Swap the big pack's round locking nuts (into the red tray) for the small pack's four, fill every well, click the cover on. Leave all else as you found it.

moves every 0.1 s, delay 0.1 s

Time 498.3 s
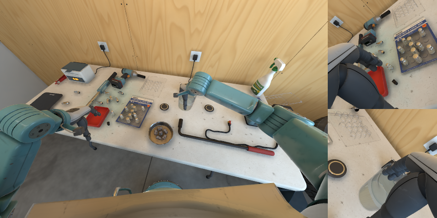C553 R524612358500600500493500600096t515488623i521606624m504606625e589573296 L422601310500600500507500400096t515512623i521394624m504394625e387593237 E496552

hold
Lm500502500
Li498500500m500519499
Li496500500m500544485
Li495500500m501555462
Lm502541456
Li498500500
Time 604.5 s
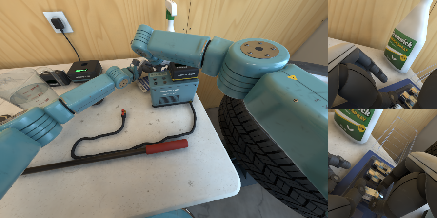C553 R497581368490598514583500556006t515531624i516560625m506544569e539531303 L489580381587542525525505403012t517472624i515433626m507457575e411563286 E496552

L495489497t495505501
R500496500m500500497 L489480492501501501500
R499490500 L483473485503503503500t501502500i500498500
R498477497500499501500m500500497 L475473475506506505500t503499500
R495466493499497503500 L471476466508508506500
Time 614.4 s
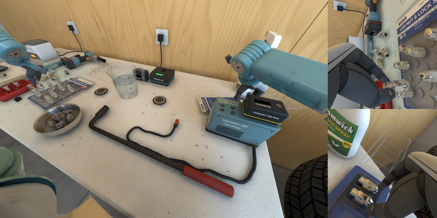C546 R581575342500598517600500501016t515525625i515568625m507544574e576530263 L351564362446584490523503403003t516465624i517440626m507454563e369521272 E530545

L500520499501500500500
L500525499
L500524500
L500519500
L500512500
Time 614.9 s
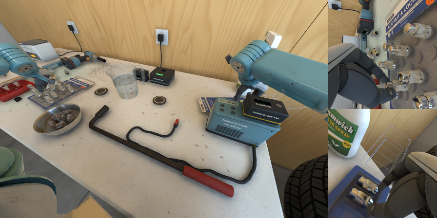C546 R581575342500598517600500501016t515525625i515568625m507544574e576530263 L351575362446584491523504403004t517466624i517440626m507454563e369521272 E530545

L500507500
hold
hold
hold
L500501500t503487496i501513496
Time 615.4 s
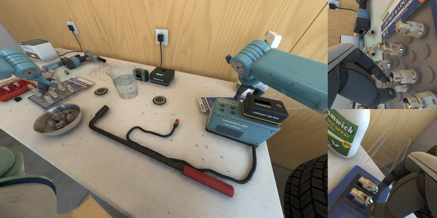C546 R581575342500598517600500501016t515525625i515568625m507544574e576530263 L351577362446584491523504403004t517466624i517440626m507454563e369522273 E530545

Lt501496499i500504499
Lt500501500i500499500
Lt500502500
L500497500t500502500i500499500
L500491500t500502500i500498500
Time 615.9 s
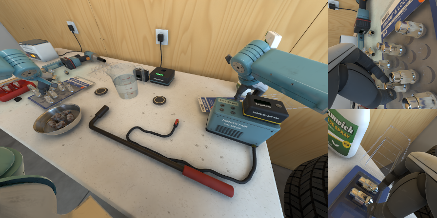C546 R581575342500598517600500501016t515525625i515568625m507544574e576530263 L351577362446584491523504403007t517468625i517438626m507454563e369522273 E530545

L500481496500500499500t500505500i500495500m500501502
L501473491500500498500t500502500i500498500m500501504e498496487
L508466485500501496500t499504500i499497500m500501506e498495482
L517463480500502494500m500501507
L529466480499503491500
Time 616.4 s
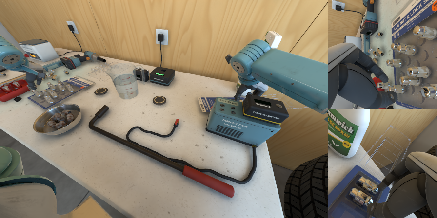C546 R581575342500599517600500501016t515525625i515568625m507544574e576530263 L355562356451587492522503402013t516472625i516433626m507456569e368518265 E530545

L538471482499503488500
L545477485499503487500m499500502
L549481488499503487500m499500502
L552485490499503486500e499505507
L553488492499504486500m500500502
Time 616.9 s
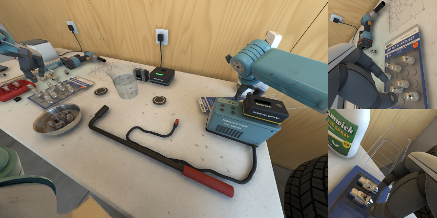C546 R581575342500598517600500501016t515525625i515568625m507544574e576530263 L377551349469595493516499401014t516473625i516433626m506457573e368517262 E530545

L553490494499504486500
L554491495498504486500
L554493496498504486500
L554494497499504487500
L554495498499503487500
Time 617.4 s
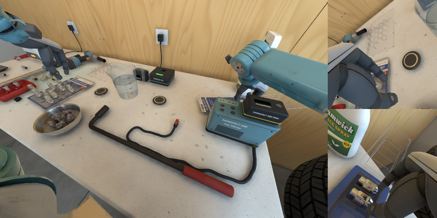C546 R581575342500599517600500501016t515525625i515568625m507544574e576530263 L406546346493600493508494400014t516473625i516433626m506457574e368520270 E530545

L554497498499503487500e507514532
L554498498499504486500
L554497499500504486500
L554498500500504487500
L555500500499504487500
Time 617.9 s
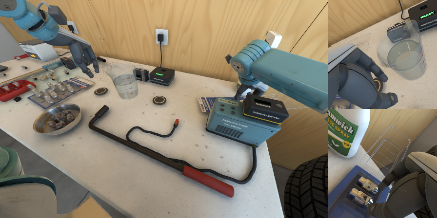C546 R581575342500598517600500501016t515525625i515568625m507544574e576530263 L437544345516598492499492400014t516473625i516433626m506457574e373527287 E530545

L554501501499504487500
L554501501499504487500
L554501501500503487500
L555502502500503487500e531518530
L555503502500504488500e531515526
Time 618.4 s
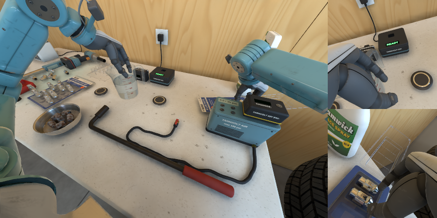C546 R581575342500598517600500501016t515525625i515568625m507544574e576530263 L470544345540591489490492401014t516473625i516433626m506457574e390542311 E530545

L554504503500504488500
L554505503499504487500
L554506504499503487500
L554506504500503488500
L554507504500503488500
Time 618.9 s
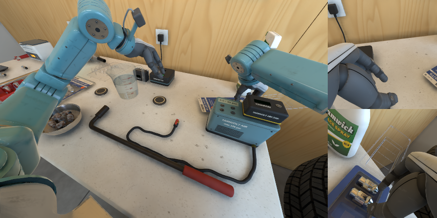C546 R581575342500599517600500501016t515525625i515568625m507544574e576530263 L500547347558580484481494402014t516473625i516433626m506457574e409551322 E530545

L554508506500503487500
L553509507500503487500
L553511507500503488500
L553512507500503488500
L553513509500503488500e534517500
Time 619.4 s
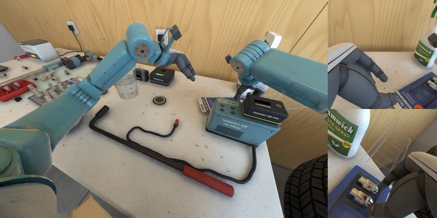C546 R581575342500598517600500501016t515525625i515568625m507544574e576530263 L527551350572567480475497403014t516473625i516433626m506457574e425560325 E530545

L552515510500503489500
L551517512500503489500
L550519513500502489500
L549522515500502490500
L546526517500502491500
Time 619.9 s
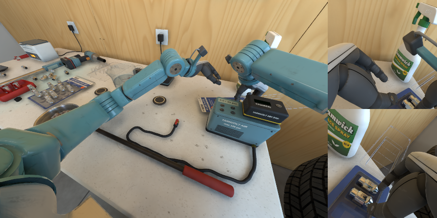C546 R581575342500598517600500501016t515525625i515568625m507544574e576530263 L558560356583550474468502405014t516473625i516433626m506457574e449569323 E530545

L541529518500501493500
L535531516500500495500
L528528508501500497500
L522524499501499498500
L515517495500499499500
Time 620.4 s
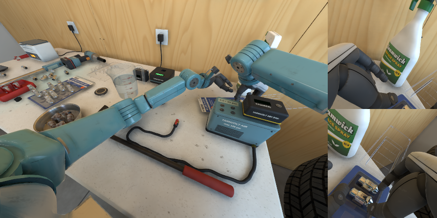C546 R581575342500598517600500501016t515525625i515568625m507544574e576530263 L576574361586543472467505406014t516474625i516433626m506457574e464572318 E530545

L510510494
L504504496
hold
L500501500
hold
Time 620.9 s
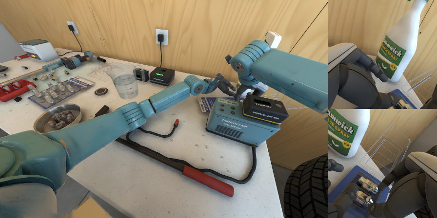C546 R581575342500598517600500501016t515525625i515568625m507544574e576530263 L579577359586542472467505406014t516474625i516433626m506457574e466573316 E530545

Le498497503
Le494492508
Le492486511
Le492482511
Le493481511
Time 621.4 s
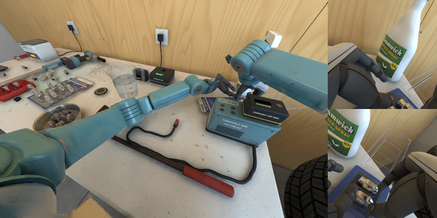C546 R581575342500598517600500501016t515525625i515568625m507544574e576530263 L579577359586542472467505406014t516473625i516433626m506457574e464570319 E530545

Le494481510
Le495482509
Le497482508
hold
hold
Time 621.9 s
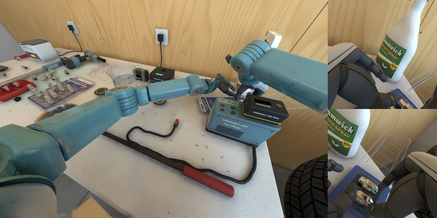C546 R581575342500598517600500501016t515525625i515568625m507544574e576530263 L579576359586542472467505406014t516473625i516433626m506457574e462560324 E530545

hold
R500505501500501500500 L504506498
R500511502 L508511497
R500516503 L507513498
R501517502t500503500i500497500 L503511499
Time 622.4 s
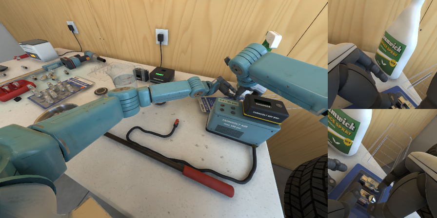C546 R581578343500599517600500500016t515525625i515568625m507544574e575531263 L581579358586542472467505406014t516473625i516433626m506457574e463561323 E530545

R501514502t500506500i500495500 L501509500
R501509501i500495500 L501507500
R500505501t500505500i500495500 Lt498501500i499500499
Rt500505500i500499500 Lt496502500
Rt500501499i500498499 L500503500t495503500
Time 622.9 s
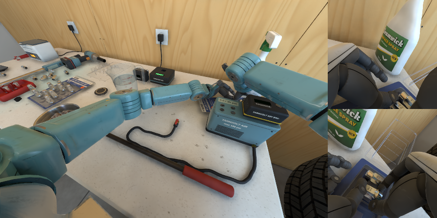C546 R582583344500598517600500500008t515531625i515564626m507544574e575534264 L582582358586542472467505406012t518472624i515433625m506456574e465562322 E530545

Rt501507498i502492498m500500499
Rt501512496i502485496m500500497 Lt494504500
R500500500t502516495i503482494 Lt493504500
Rm500500497
Rt502517495i503483494m500500497 Lt492504500
R500499500m500500497 L499502500t492504501
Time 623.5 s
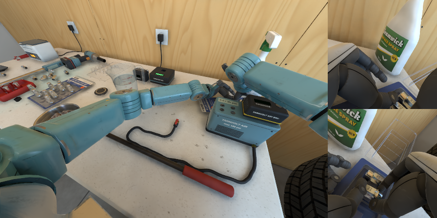C546 R582583344500598517600500500006t515532624i515562625m507544571e575534264 L582582358587542472467505406013t518472624i515433625m506456574e465562322 E530545

R500494500m500500497 L497495500
R499487500m500500497 L493486501500500501500t492507500i500498500e491491506
R497472499 L482479498497501503500t494507500e479485511
R493460497502498500500m500500497e502476496 L471475493493501505500t498504500e468482513
R483454494504494500500e510473492 L459480488490501507500t503500500e459482513
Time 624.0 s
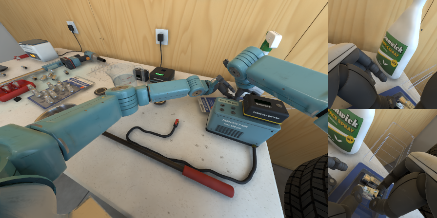C546 R580574343500598518600500501006t515532624i516561625m507544566e575528263 L576576357585544470467501406020t510479624i515431625m506456575e456557326 E530545

R475455489506491500500m500500497e515476489 L452486483487502509500t505497500
R466461486507489501500e516479487 L449490481485503511500t505497500
R461465484508487502500e515482487 L448490481485503511500
R457471482509485502500e513487489 L448490481485503511500
R454476482510484503500e511490490 L449490481484503511500
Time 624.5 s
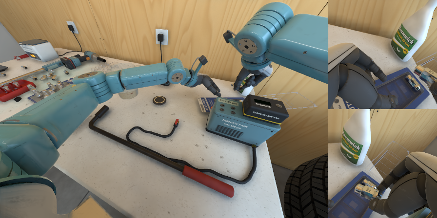C546 R564553337494595530598500520006t515532624i516561625m507544563e583518257 L550569348576549457467472410018t515476624i515431625m506456575e432548329 E530545

R453480482510484504500e509494492 L449489481484503511500
R452484481510484505500e507496494 L448489481485503511500
R452490481509483505500e505498496 L448491482485503512500
R452493481509483505500 L449490482484503511500
R452496482509484506500 L449490481484503511500
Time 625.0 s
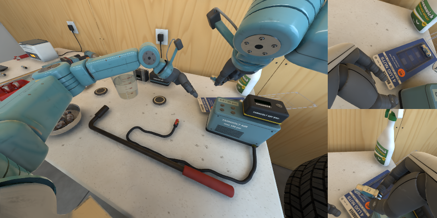C546 R538544327477587543587500549006t515532624i516561625m507544563e586515254 L522564338565548441473443423018t515476624i515431625m506456575e413542325 E530545

R453502482508484507500 L448490482485503511500
R453508482508483508500 L449490482485503511500
R454514482508483508500e499516505 L451491482485502511500
R458525484507485507500e497521507 L460493486488502509500
R465533487505488506500e496526508 L472494490491502506500
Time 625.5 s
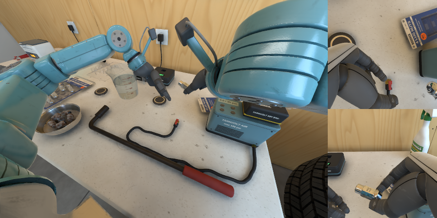C546 R512547318453576545569500572006t515532624i516561625m507544563e586524257 L495559328554542427484420442018t515476624i515431625m506456575e399539318 E530545

R477535492503492505500e498526506 L486497495
R488530495502495503500 L495499498498501501500
R495518497
Rt503517494m500501500
hold
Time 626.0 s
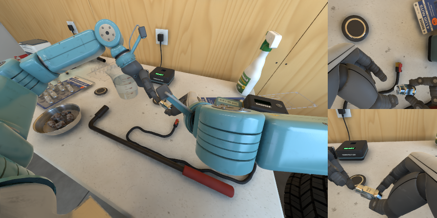C546 R502561314444571543561500580006t515532624i516561625m507544563e585532259 L489558325552539424486416448018t515476624i515431625m506456575e398538317 E530545

hold
L503500498501501502500
L505500495502501503500
L508501492502501503500
L509503490t500497500i500501500
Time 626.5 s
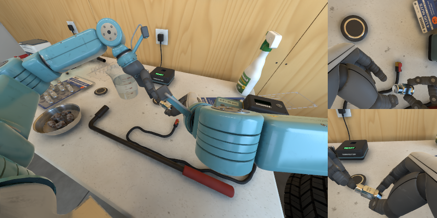C546 R502561314444571543561500580006t515532624i516562625m507545563e585532259 L491558324550542424488417446018t515476624i515431625m506456575e400538318 E530545

L508503492501500501500t500495500i500504500
L505503495t500495500
R500500500 Lt500495500i500504500
L501501499t500495500i500504500
Lt500496500i500504500
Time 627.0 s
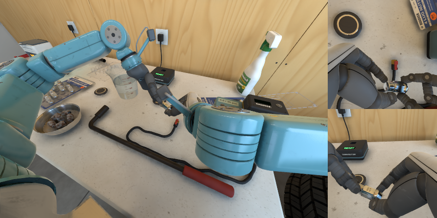C546 R502561314444571543561500580006t515532624i516562625m507545563e585532259 L494559321549543424489417445011t515471624i515435625m506456574e401538319 E530545

Lt500495500i500504500
Lt500495500i500504500
Lt500499500i500501500
Lt501495498i501505498m500500499
Lt501489496i502511496m500500497
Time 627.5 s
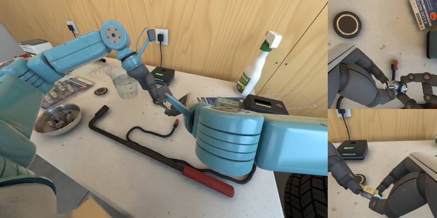C546 R502561314444571543561500580006t515532624i516562625m507545563e585532259 L494559321549543424489417445005t515467625i515438626m506456574e401538319 E530545

Lt501485495i502514495
Lm500500497
Rt502513496i501488496 Lt501485495i502514495m500500497
R500499500t501504499i501496499 L500498500m500500497
R500497500t500499500i500501500 L500497500i503515495m500500497
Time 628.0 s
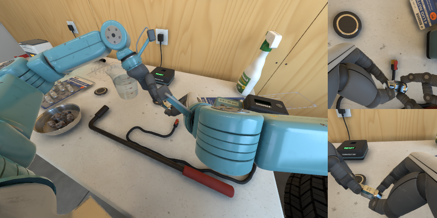C546 R502561314444571543561500580006t516532624i515562625m507545563e585532259 L494559321549543424489417445002t515465624i516440625m506456570e401538319 E530545

Rt500499500i500501500 Lm500500497
R501499500t500498500i500502500 L499499500t502485495m500500497
R503497498t500498500i500502500 L498499502m500500497
R505493496t500494500i500505500m500500502 L495497503m500500497
R509484494t500493500i500506500m500501504 L487494502501501500500
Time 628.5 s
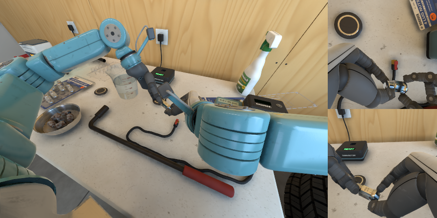C546 R503559313444571543561500580012t515528624i515566625m507545563e586531258 L493558321549543424489417445002t515465624i517440625m506456565e401538319 E530545

R513476494499501500500t500498500i500502500m500498507e510483491 L478491501502501501500m500499498
R518468499498504499500m499498508 L465489499505500502500
R524463505496506498500t500501500i500499500 L454488497508501503500
R533466511493509496500 L448490498510501505500
R541474515491513495500m500500502 L446493501511501506500
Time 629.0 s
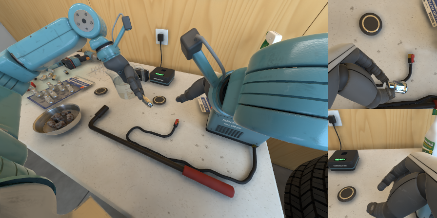C546 R516543314450575543568503574015t516525624i516568626m506543572e590521253 L473553321546554429492423436003t515465624i517440625m506455563e387535309 E530545

R546484518491515495500e503481491 L445495504511501507500
R549491519491516495500 L445496506511501507500
R551498520490516495500 L445497507510501508500
R551504520490516495500 L445498508510501509500
R550508520490516495500 L446499509511500509500
